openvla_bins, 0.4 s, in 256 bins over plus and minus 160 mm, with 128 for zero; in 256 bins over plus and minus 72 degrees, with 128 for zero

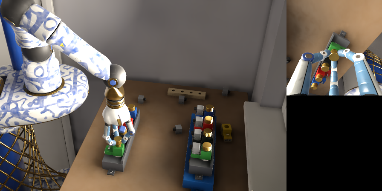R -87 148 1217, 0 82 58, -97 -14 21, 23, tips 0 -20 146, 16 9 146, -17 9 146. Base. Camera 1758, 0 -82 -58

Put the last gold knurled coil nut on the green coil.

128 135 133 128 128 128 14 128 128 128 128 128 128 128 128 128 128 128 128
